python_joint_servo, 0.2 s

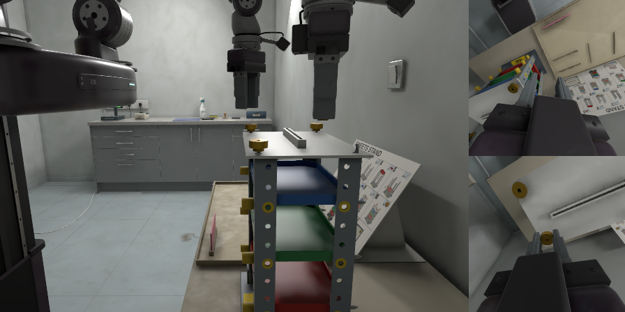R joints -10 33 13 94 0 40 -157, 483 -115 418, 1 0 -100, 23 97 0, 26. L joints 2 17 19 116 -1 27 145, 385 200 417, 0 1 -100, 58 82 1, 39. Torso joints 982. Base. Camera 358 -565 444, -1 98 -20, 100 0 -1
right.servo_j([-0.172, 0.570, 0.226, 1.636, 0.002, 0.703, -2.743])
right.gripper.move(0.026)
left.servo_j([0.026, 0.294, 0.339, 2.029, -0.026, 0.479, 2.526])
left.gripper.move(0.039)
torso.move(0.982)
base.move(0.000, 0.000, 0.000)

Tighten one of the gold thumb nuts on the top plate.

right.servo_j([-0.171, 0.585, 0.239, 1.636, 0.004, 0.674, -2.745])
right.gripper.move(0.000)
left.servo_j([-0.087, 0.295, 0.343, 2.026, -0.013, 0.473, 2.620])
